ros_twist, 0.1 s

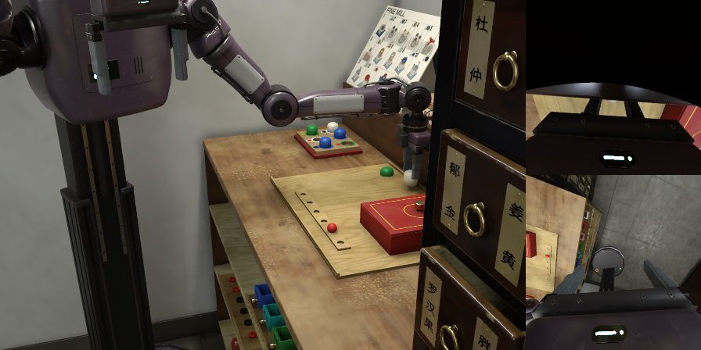R 523 -125 1341, 0 0 -100, 0 -100 0, 110. L 382 695 922, 0 0 -100, 91 -40 0, 38. Base. Camera 1257 -474 1521, -73 56 -39, 61 79 -4

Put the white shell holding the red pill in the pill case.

right_twist: {linear: {x: 0.000, y: 0.000, z: 0.000}, angular: {x: 0.00, y: 0.00, z: 0.00}}
right_gripper: {position: 0.110}
left_twist: {linear: {x: -0.004, y: -0.005, z: 0.073}, angular: {x: 0.00, y: 0.00, z: 0.00}}
left_gripper: {position: 0.035}
cmd_vel: {linear: {x: 0.000, y: 0.000}, angular: {z: 0.00}}
